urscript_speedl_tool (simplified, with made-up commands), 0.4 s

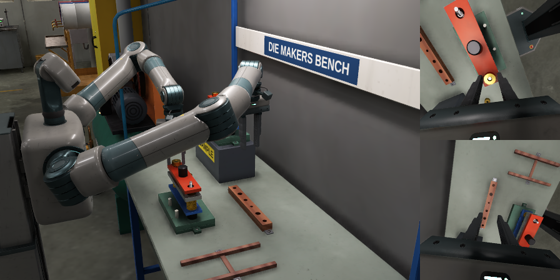R 127 554 1375, 0 100 0, -89 0 -45, 43. L -145 654 1471, 0 100 0, -100 0 -8, 44. Base. Camera 832, -1 36 93, 100 2 0

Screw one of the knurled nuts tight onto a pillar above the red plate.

right: speedl(in_tool([0.000, 0.000, 0.000, 0.00, 0.00, 0.00]), a=5)
right: rq_move(169)
left: speedl(in_tool([0.000, 0.000, 0.000, 0.00, 0.00, 0.03]), a=5)
left: rq_move(255)
set_base([0.000, 0.000, 0.000])
